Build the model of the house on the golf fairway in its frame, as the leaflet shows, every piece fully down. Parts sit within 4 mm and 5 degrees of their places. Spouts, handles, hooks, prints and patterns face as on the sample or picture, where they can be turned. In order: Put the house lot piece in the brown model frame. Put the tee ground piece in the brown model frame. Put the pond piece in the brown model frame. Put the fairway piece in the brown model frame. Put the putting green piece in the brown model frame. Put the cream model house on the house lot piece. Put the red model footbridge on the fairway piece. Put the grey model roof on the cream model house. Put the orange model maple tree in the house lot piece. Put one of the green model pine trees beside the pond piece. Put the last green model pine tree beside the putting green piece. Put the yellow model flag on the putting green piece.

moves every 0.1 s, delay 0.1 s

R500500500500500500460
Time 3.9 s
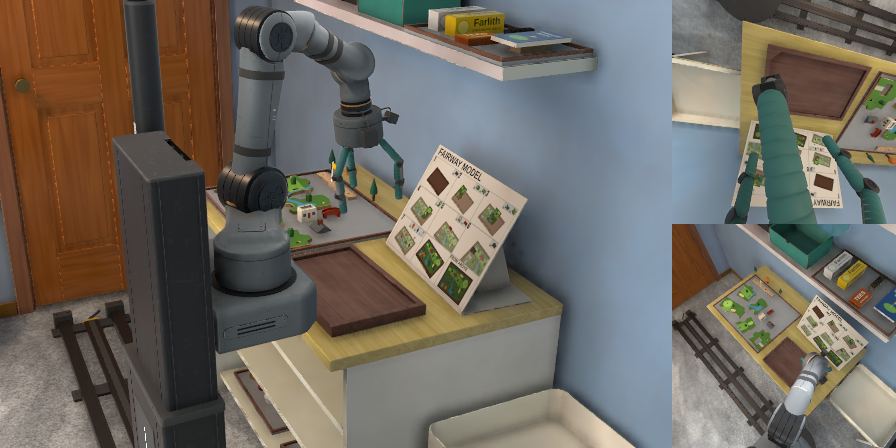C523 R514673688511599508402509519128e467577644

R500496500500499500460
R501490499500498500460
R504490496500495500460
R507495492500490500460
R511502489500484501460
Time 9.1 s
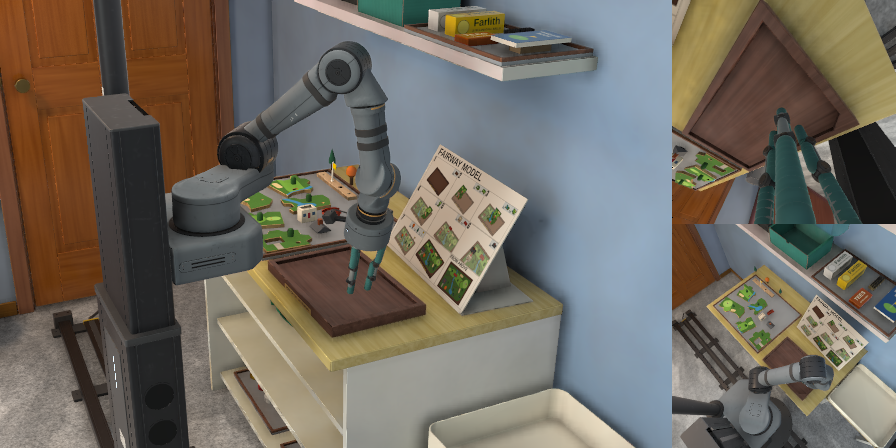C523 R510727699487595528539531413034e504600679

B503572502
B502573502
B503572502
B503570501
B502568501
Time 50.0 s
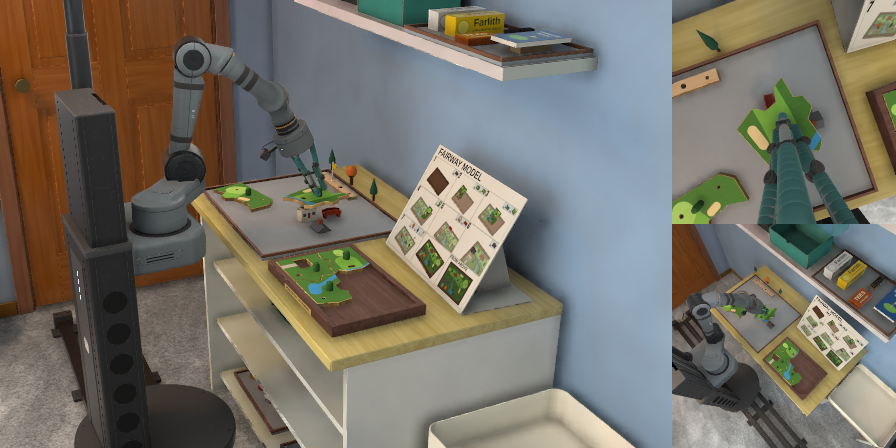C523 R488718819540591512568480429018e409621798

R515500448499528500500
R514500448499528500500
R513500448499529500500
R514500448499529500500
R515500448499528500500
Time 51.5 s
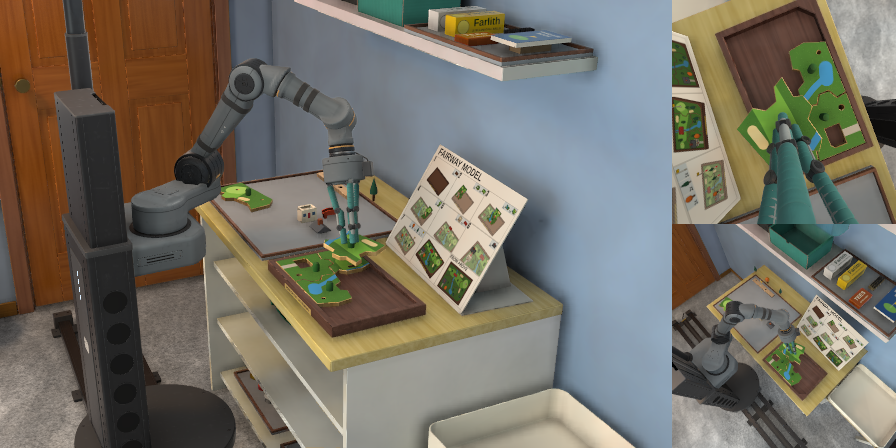C523 R510718736509592461428479434018e449632779

R509515466499519500500
R506515477499512499500
R503512487500506499500
R501507496500503499500
R501504500
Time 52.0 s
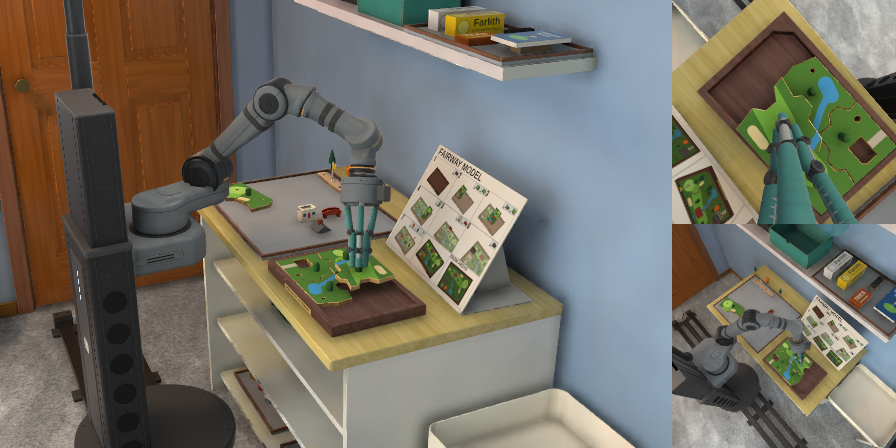C523 R514726720497591459411479460018e464641768

hold
hold
hold
R500501501500499500500
R500503502499497500500
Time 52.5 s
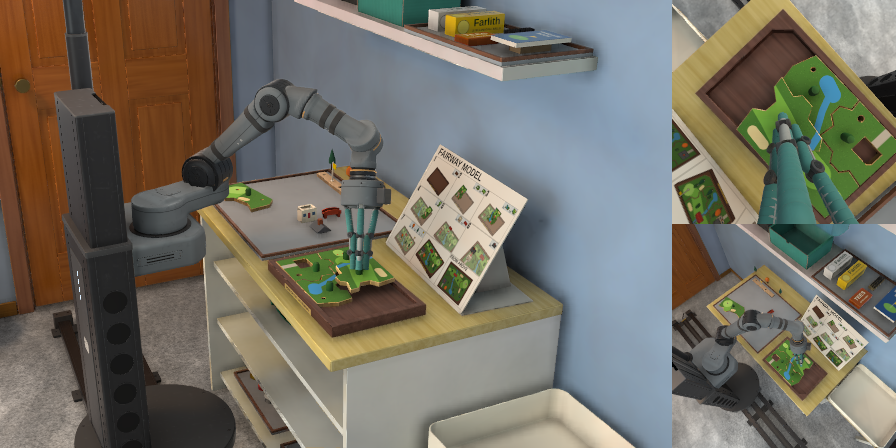C523 R515727720497591459411479460018e464641768

R500504502499496500500
R500504501
R500504500
R500504500
R500505500
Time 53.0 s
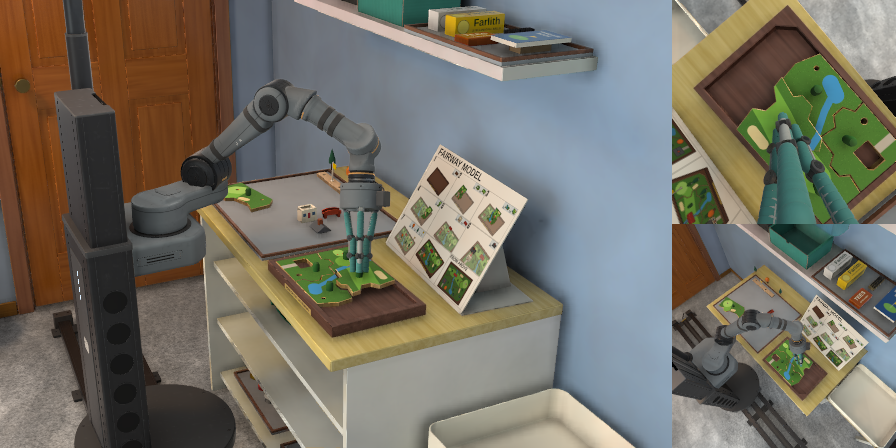C523 R515729720498591458412479457018e463641769

R500505500
R500505500
R500505501
R500504501
R500502500
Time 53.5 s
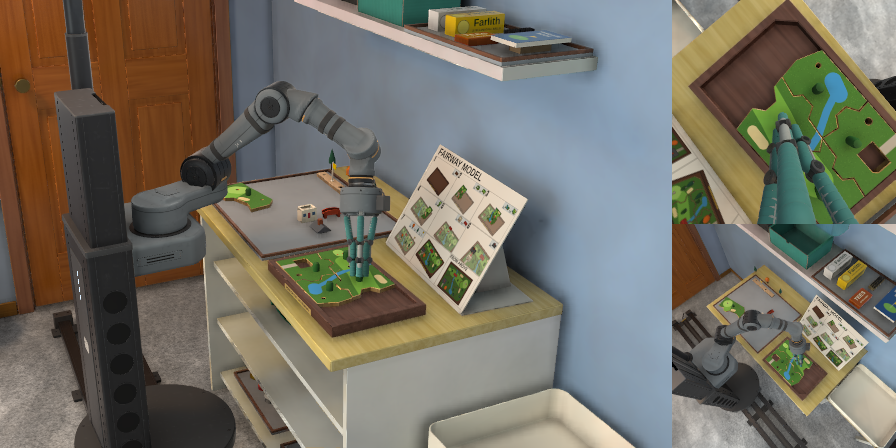C523 R515732721498591458412479457018e464643769

hold
hold
R500500500500500501511
hold
hold
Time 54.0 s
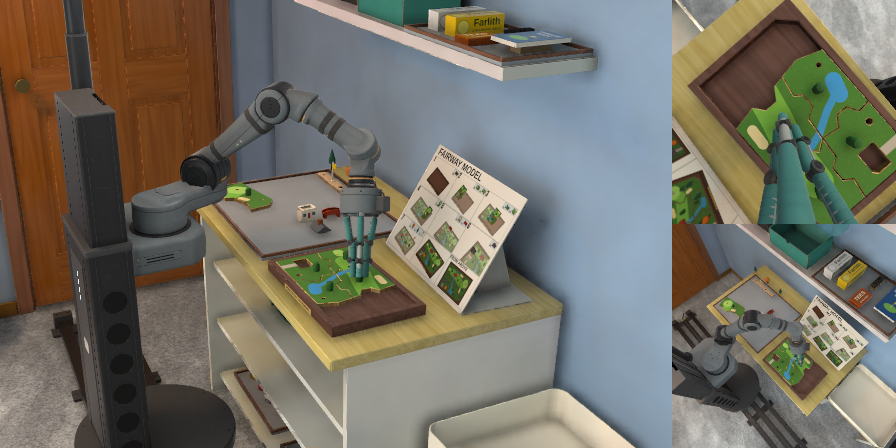C523 R515732721498591458412478457022e465643769

hold
hold
hold
R500495500
R500489501
R499479504500498500500
